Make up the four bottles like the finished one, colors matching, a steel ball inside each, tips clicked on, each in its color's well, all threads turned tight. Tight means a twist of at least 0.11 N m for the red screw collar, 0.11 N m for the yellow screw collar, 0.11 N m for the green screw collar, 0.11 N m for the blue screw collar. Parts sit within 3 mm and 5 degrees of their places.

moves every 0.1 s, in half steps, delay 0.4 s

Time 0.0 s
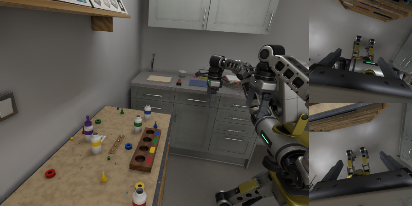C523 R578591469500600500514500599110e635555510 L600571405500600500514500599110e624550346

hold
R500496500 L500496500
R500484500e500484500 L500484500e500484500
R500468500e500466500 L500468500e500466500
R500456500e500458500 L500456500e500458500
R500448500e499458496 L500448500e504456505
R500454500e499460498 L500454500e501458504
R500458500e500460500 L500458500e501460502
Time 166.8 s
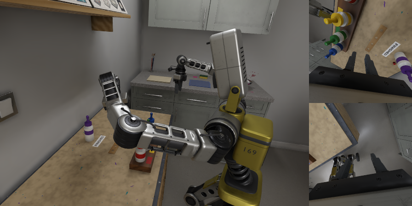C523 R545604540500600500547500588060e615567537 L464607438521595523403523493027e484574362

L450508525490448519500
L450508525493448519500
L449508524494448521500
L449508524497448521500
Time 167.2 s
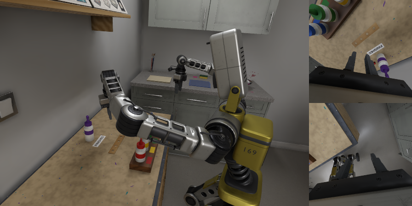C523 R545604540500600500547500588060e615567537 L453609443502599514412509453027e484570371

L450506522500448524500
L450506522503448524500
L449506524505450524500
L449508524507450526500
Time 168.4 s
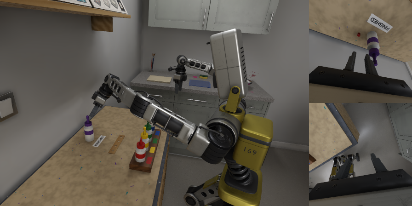C523 R545604540500600500547500588060e615567537 L420616458448585489511494401027e491573405

L500538500
L500520500
hold
hold
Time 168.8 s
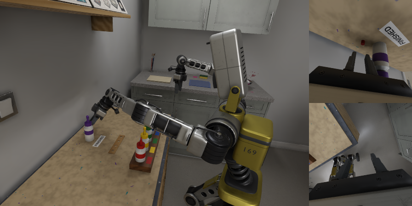C523 R545604540500600500547500588060e615567537 L416634460442581486523500403027e492584411

hold
hold
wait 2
L500514497
L500526497
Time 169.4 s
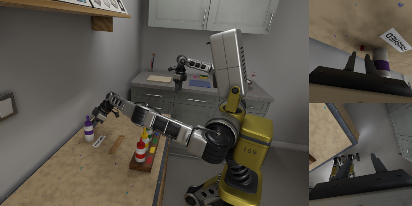C523 R545604540500600500547500588060e615567537 L416638460442581487523500403027e491586411

L499528498
L500520500
L500512500
L500506500
hold
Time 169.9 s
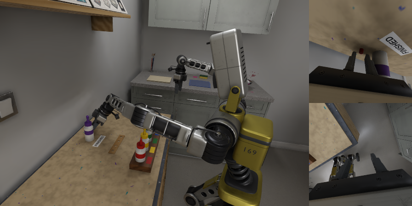C523 R545604540500600500547500588060e615567537 L416640460443581486523500403027e491587410

hold
L500502500500500500473
hold
L500500500
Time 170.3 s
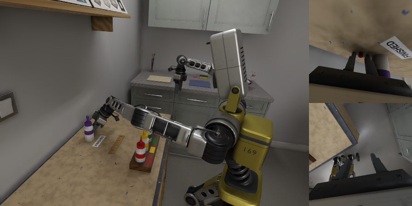C523 R545604540500600500547500588060e615567537 L416643460442581486523500403027e491589411

hold
hold
hold
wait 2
L500496500
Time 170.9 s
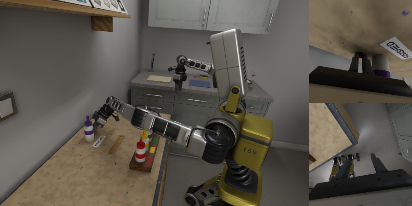C523 R545604540500600500547500588060e615567537 L416644460442581486523500403012e491589411

L502476499
L503452497
L509428492502498499500
L517412486500496497500
L528406478499494498500
L540414470499492498500e498430452
L557436456502488499500e494430436
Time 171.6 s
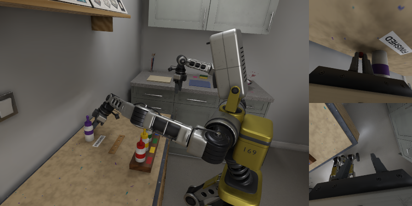C523 R545604540500600500547500588060e615567537 L416638460442581487523500403012e491586409

L572456442500484497500
L578472434500484497500
L581480435500484497500
L582484436500482497500
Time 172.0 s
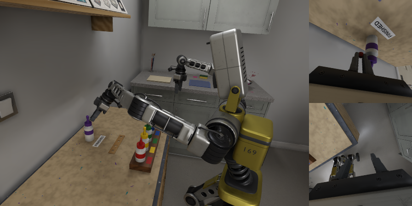C523 R545604540500600500547500588060e615567537 L421621456443581485526500403012e489572401

L582484436499482498500
L582484433499482498500
L582484433499482498500
L584484435499484498500e513476451
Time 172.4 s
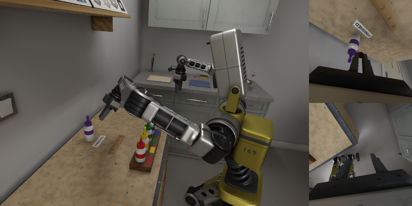C523 R545604540500600500547500588060e615567537 L439611442446582479537501407012e489561384

L582484436499484498500e523466456
L582484436499482498500e530460458
L582484436499482498500e537458460
L582488436499482498500e538462461
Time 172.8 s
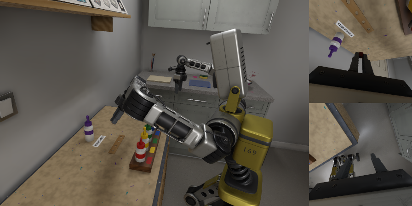C523 R545604540500600500547500588060e615567537 L457607428449582472549501413012e490555371

L575494440497484500500e528474465
L557504456497488500500
L537512473499492498500
L519510486500494500500
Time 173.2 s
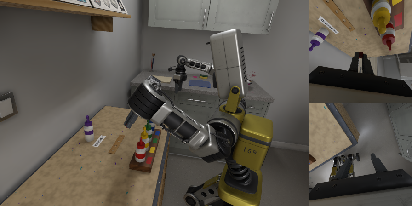C523 R545604540500600500547500588060e615567537 L476603414453581466559501419012e497547361

L508504493
L503502497
hold
hold
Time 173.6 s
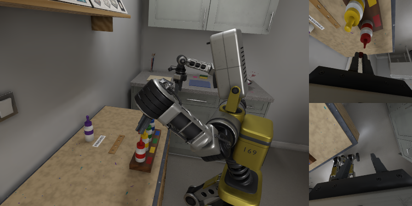C523 R545604540500600500547500588060e615567537 L489603404456581461566500425012e501544356

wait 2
L500508503
L500516503
L498520501
L500520500
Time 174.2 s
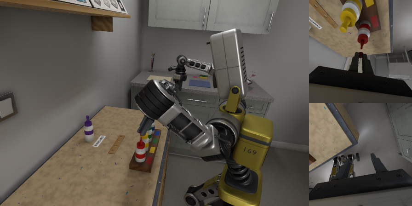C523 R545604540500600500547500588060e615567537 L490604403456581461567500426012e501544355

L500514500
L500506500
L500502500
hold
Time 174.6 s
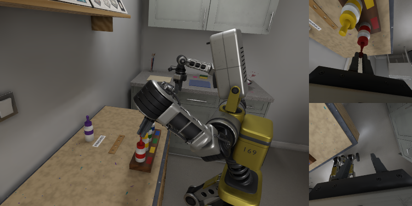C523 R545604540500600500547500588060e615567537 L490607403456581460567500426012e500544357

hold
hold
L500502500
L500510500
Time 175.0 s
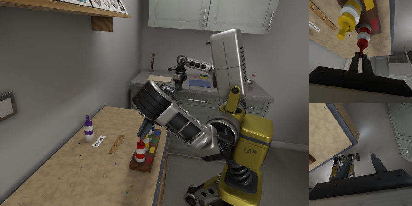C523 R545604540500600500547500588060e615567537 L490609403456581461567500426012e499545357

L500518500
L500522500
L500528500500500497500
L499534498
L499538498
hold
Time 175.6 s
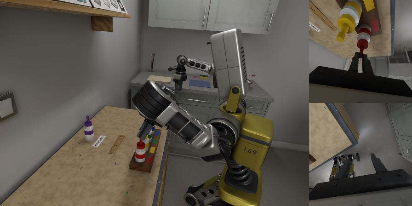C523 R545604540500600500547500588060e615567537 L490610404455580460567501426012e499545358

L499520498
L499504498
L497486497
L499474498
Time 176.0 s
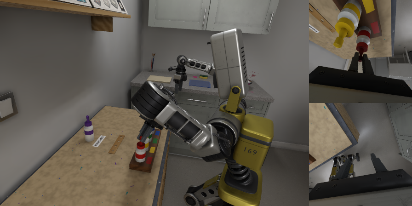C523 R545604540500600500547500588060e615567537 L490613404455580460567501426013e498546359

L500470500
L500480500e510488496
L500490500
hold
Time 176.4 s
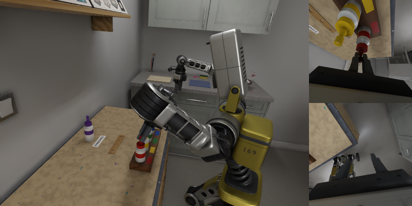C523 R545604540500600500547500588060e615567537 L490612403456581461567500426012e498547358

hold
hold
L500510500
L500520500
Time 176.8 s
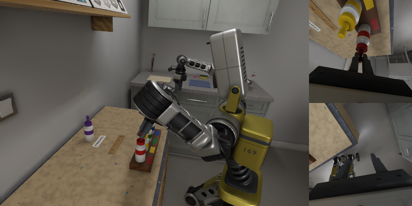C523 R545604540500600500547500588060e615567537 L490608403456581461567500426012e500545357

L500524500
L500522500
L500514500
L500506500500500500515
hold
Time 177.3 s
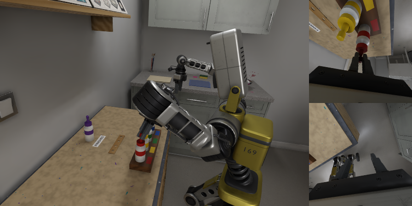C523 R545604540500600500547500588060e615567537 L490610403456581461567500426012e499545357

hold
hold
hold
hold
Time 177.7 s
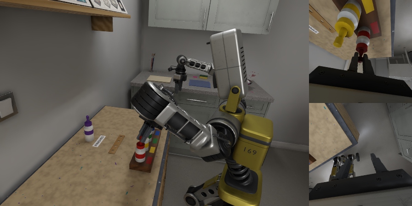C523 R545604540500600500547500588060e615567537 L490613403456581460567500426027e498546358

L500496500
L499478498
L495458497502500499500
L481448487505500493500
L466450476511500488500
L444472464517500483500
L428494454518500479500
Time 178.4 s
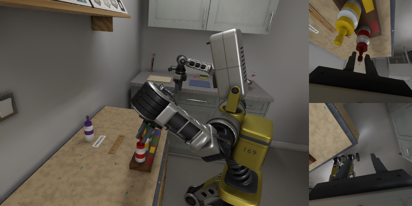C523 R545604540500600500547500588060e615567537 L490611403456581460567500426027e499546357

L421504449521500476500e504560425
L420506448521500476533
L421506449521500476500
L421508449521500476500
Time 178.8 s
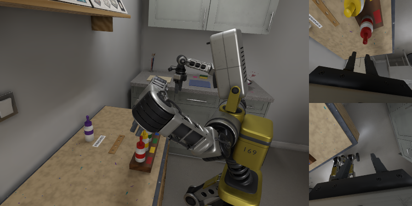C523 R545604540500600500547500588060e615567537 L482602398464587468567500426027e500550344

L422508451520500477500
L429506456518500479500
L447502467515502484500
L465502478511502491500
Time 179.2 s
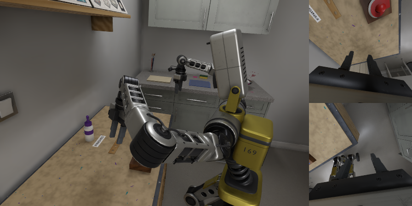C523 R545604540500600500547500588060e615567537 L467602388479596481567500426041e501563330

L479500489505500496500
hold
L498498501500500500500
L500500500
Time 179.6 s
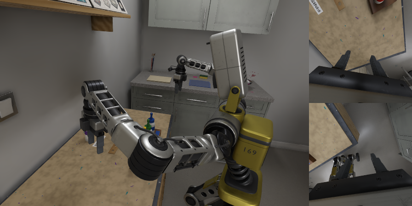C523 R545604540500600500547500588060e615567537 L450604377498600498567500426060e500568328

hold
hold
hold
hold
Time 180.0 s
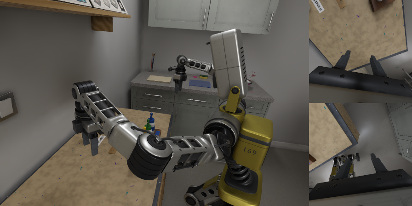C523 R545604540500600500547500588060e615567537 L448604375500600500567500426060e499569329

hold
hold
hold
hold
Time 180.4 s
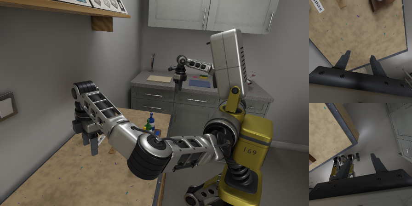C523 R545604540500600500547500588060e615567537 L447604375500600500567500425060e499569329

hold
hold
hold
hold
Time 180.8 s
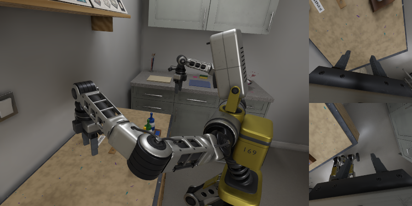C523 R545604540500600500547500588060e615567537 L447604375500600500567500426060e499569329

done
